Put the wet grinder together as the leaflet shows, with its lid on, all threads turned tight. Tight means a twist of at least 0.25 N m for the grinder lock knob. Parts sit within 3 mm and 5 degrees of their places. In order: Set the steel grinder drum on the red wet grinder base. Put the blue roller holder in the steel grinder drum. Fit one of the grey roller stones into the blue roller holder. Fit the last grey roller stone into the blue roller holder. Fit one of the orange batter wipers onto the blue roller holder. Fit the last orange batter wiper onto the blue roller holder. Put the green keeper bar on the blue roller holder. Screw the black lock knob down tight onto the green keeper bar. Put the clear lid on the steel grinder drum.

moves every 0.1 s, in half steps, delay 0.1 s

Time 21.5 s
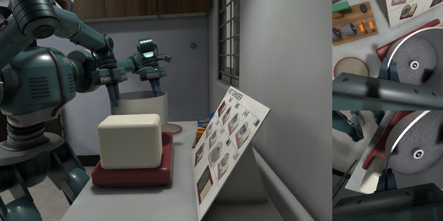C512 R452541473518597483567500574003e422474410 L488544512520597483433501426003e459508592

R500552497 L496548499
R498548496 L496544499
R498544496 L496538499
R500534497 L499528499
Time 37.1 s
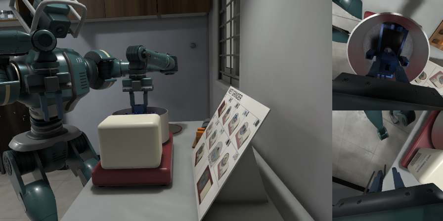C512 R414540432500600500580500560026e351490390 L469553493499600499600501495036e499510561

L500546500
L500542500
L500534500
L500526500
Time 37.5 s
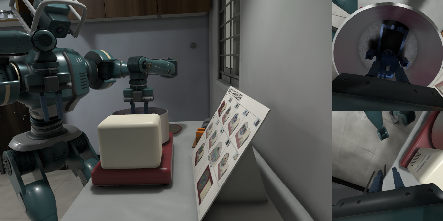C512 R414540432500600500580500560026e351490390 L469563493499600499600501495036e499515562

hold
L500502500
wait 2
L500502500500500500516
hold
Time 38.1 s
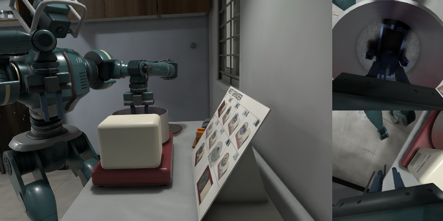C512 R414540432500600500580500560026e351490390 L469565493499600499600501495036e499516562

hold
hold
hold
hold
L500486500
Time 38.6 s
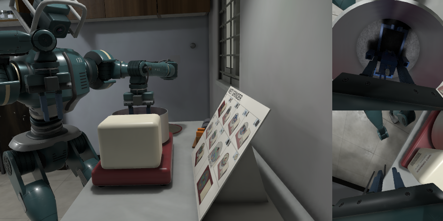C512 R414540432500600500580500560026e351490390 L469565493499600499600501495052e499516562

L500468500
L500438500e503464497
L501416501500500500503
L513404509500502500500
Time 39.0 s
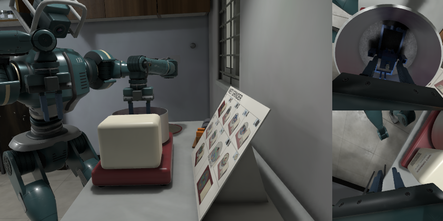C512 R414540432500600500580500560026e351490390 L469559493499600499600501495052e499513562

L530412521500502500505
L557438538500504500500
L580470552500506500505
L589492560501508501500
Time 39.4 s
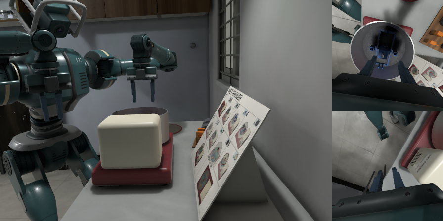C512 R414540432500600500580500560026e351490390 L476541497500600499600500493059e499506567

L590500561501508499505
L593502561501506499500
L593502561501506499504e478500558
L591510560501508499500
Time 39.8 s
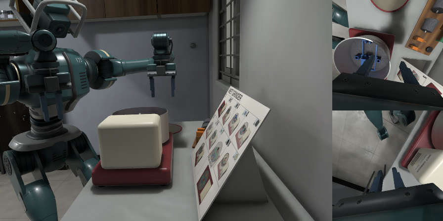C512 R414540432500600500580500560026e351490390 L495540510499600499599501488069e495508582

L590520558500508497500
L586534557499506499500
L583544555500506500500
L580556552501506499500
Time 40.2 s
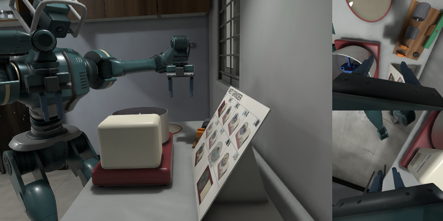C512 R414540432500600500580500560026e351490390 L513544522499600499598501483073e491509591

L575566548501506499503
L572572545500506497500
L568574544500506497500
L559576539
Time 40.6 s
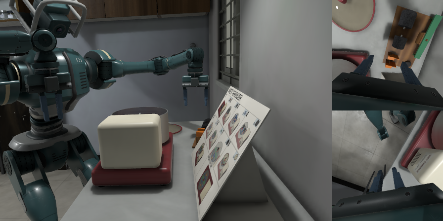C512 R414540432500600500580500560026e351490390 L529557533499600500598501478076e489513595

L547572531501504499500
L528558517
L510538504
L501520499
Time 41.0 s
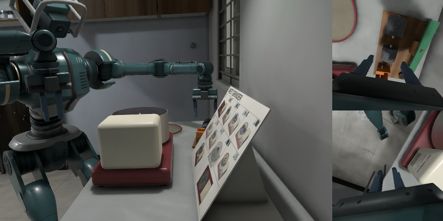C512 R414540432500600500580500560026e351490390 L539572539499600500597501475076e488516595

hold
L500502500
hold
hold
hold
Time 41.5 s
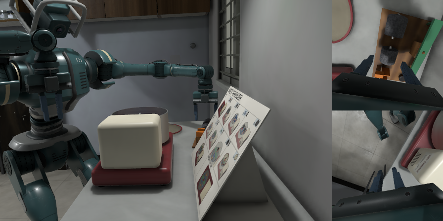C512 R414540432500600500580500560026e351490390 L539575539500600500597500475076e488517595

L503510497499498499500
L504520496
L503536497500498500500
L503544497
L501548499e504508493
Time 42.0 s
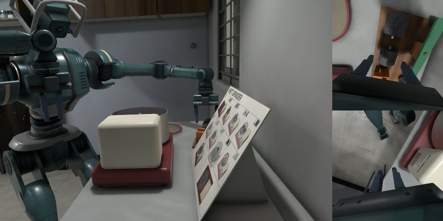C512 R414540432500600500580500560026e351490390 L540579539500600500597500477076e489518594

L503546500e502506494
L503538500e501506496
L500528500e500508497
L500516500e500500500
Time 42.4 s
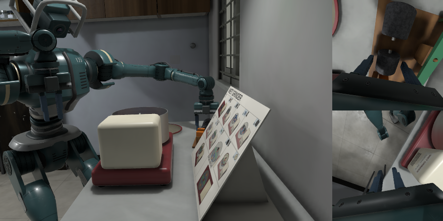C512 R414540432500600500580500560026e351490390 L540588539500600500597500477076e489520593

hold
L500498500
L497498500499500501467
hold
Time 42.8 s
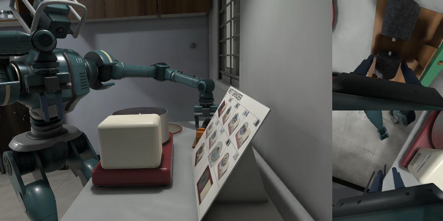C512 R414540432500600500580500560026e351491390 L540590539500600500597500477076e490520593

hold
hold
L500500500
hold
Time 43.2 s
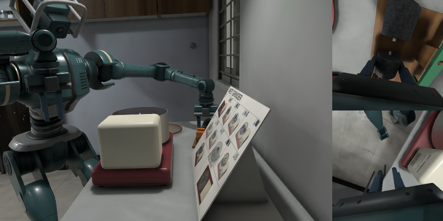C512 R414540432500600500580500560026e351491390 L540590539500600499597500477057e489520593

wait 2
L500486500
L500466500
L501434499
L496406496
L481396486500498500500
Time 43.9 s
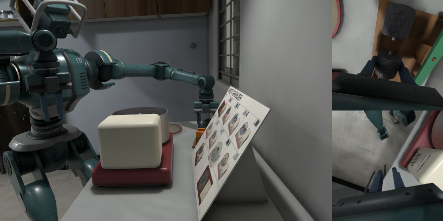C512 R414540432500600500580500560026e351491390 L540584539500600499597500477057e489518594

L464402471
L446416455501496501500
L432428445500494503500
L424436438500494503500
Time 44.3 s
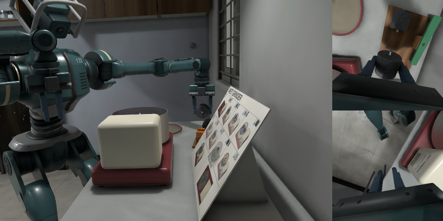C512 R414540432500600500580500560026e351491390 L534564533500600500598500478057e489514594

L424440438500496503500
L424442438500496503500
L424442438500494503500e518482462
L421448435500494503500e519478458
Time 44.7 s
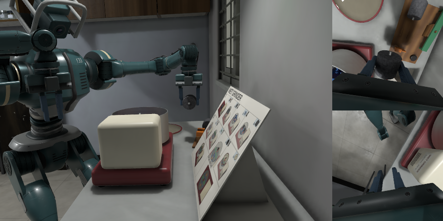C512 R414540432500600500580500560026e351491390 L518551520499600500598501482057e492512589

L418454433499494504500e521480446
L417464431499494504500e521484441
L416470428500494503500e520484435
L415478430500494503500e518486428
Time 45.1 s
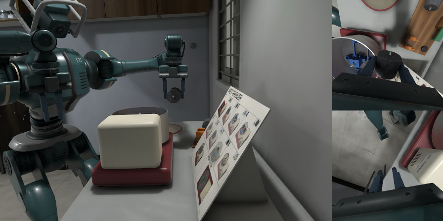C512 R414540432500600500580500560026e351490390 L501542506497600499599503487057e496508579

L414482429500494503500e515484425
L414484429499494504500e508466424
L415488427499494504500e504464423
L421508432500494503500e501478423
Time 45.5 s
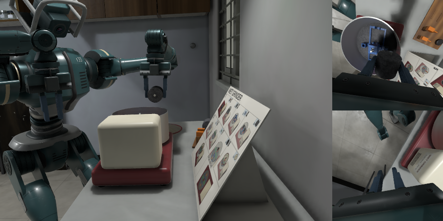C512 R414540432500600500580500560026e351490390 L483538491495600499599505491057e499503563

L431534442500494503500
L458566463
L482582484
L497570497
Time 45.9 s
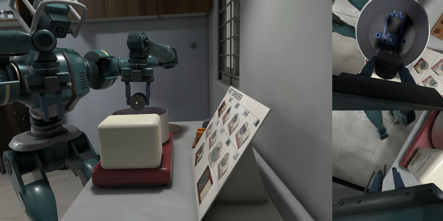C512 R414540432500600500580500560026e351490390 L469544479494600499600506495057e499503549

L501542501
L501518501
L500508500
hold
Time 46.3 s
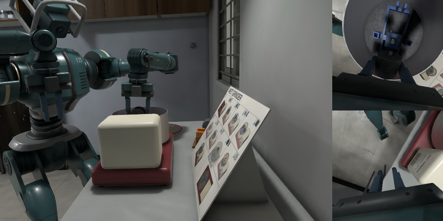C512 R414540432500600500580500560026e351490390 L469555479493600499600507495057e500508550

hold
hold
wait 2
L500506500
L499516501
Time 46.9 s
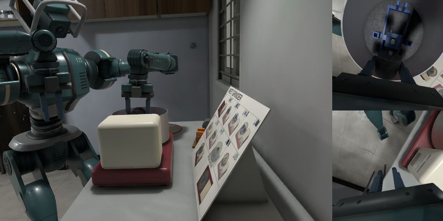C512 R414540432500600500580500560026e351490390 L469556479493600499600507495057e500509550

L497522503
L499522501
L500528500
L500536500
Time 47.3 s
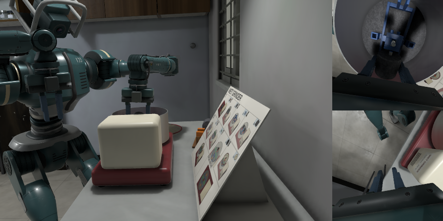C512 R414540432500600500580500560026e351490390 L468561479493600499600507495057e500511550

L501538501
L500538500
L500532500
L500524500
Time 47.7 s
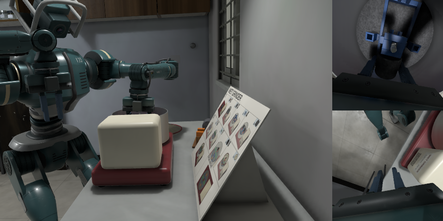C512 R414540432500600500580500560026e351490390 L468570479493600499600507495057e500515550

L500510500
hold
hold
L500502500500500500515
hold
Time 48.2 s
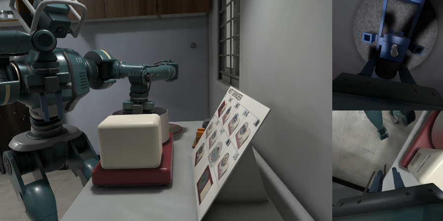C512 R414540432500600500580500560026e351490390 L468572480494600499600506495057e499517550

hold
hold
hold
hold
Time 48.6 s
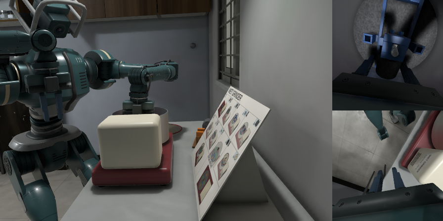C512 R414540432500600500580500560026e351490390 L468572480494600499600506495072e499517550

L500488500e501484501
L500470500e501478501
L500438500
L499414501
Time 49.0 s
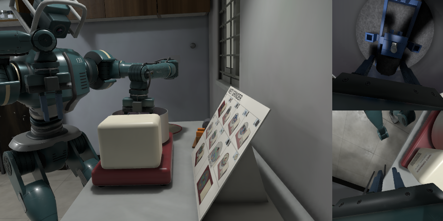C512 R414540432500600500580500560026e351490390 L468567479494600499600506495072e500514550

L499398501
L501392501
L511396512
L524408527500502500500
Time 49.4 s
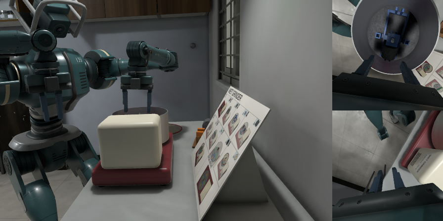C512 R414540432500600500580500560026e351490390 L469546480494600499600506495072e499505550

L546442551500504497500e498476557
L566480570500504497500e496496582
L574504579501504499500e493510593
L577510582501506499503
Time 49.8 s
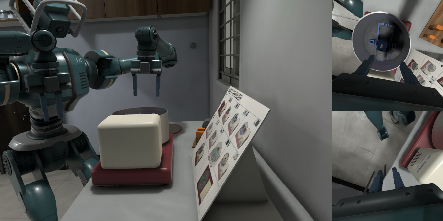C512 R414540432500600500580500560026e351490390 L479536491495600499600505493072e499500560

L576512581500506497500
L578512580500506497500
L577514579501506499500
L575516578501506499500
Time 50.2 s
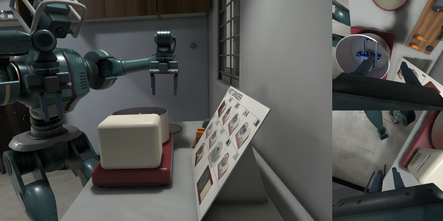C512 R414540432500600500580500560026e351490390 L496538508496600499599504488075e495505579

L574522579500504497500
L574528579500504497500
L572534575501506496500
L572542572
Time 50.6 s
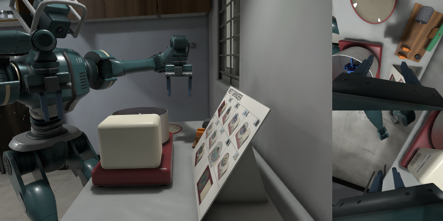C512 R414540432500600500580500560026e351490390 L511544525497600499599503485075e490508593

L569548570500504497500
L568552571500506497500
L568554571
L566554570500504497500e487502521
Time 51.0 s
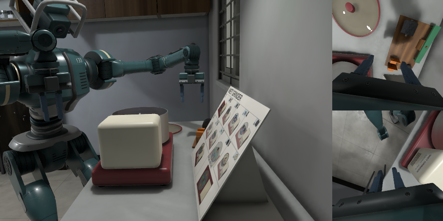C512 R414540432500600500580500560026e351490390 L526554540498600499598502481075e485511601

L566554570500504497500e491502513
L568552568501506496500e496504507
L562554563e500506500
L554554553500504497500
